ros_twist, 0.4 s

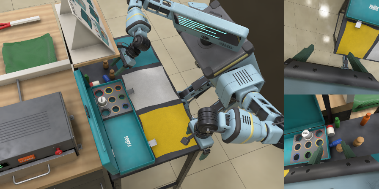R 574 -137 109, 71 1 -70, 2 -100 0, 59. L 406 439 229, 0 0 -100, 0 -100 0, 110. Base. Camera 819 783 1278, -23 -51 -83, -94 35 5

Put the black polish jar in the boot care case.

right_twist: {linear: {x: -0.063, y: -0.183, z: 0.000}, angular: {x: 0.00, y: 0.00, z: 0.00}}
right_gripper: {position: 0.059}
left_twist: {linear: {x: 0.000, y: 0.000, z: 0.000}, angular: {x: 0.00, y: 0.00, z: 0.00}}
left_gripper: {position: 0.110}
cmd_vel: {linear: {x: 0.000, y: 0.000}, angular: {z: 0.000}}
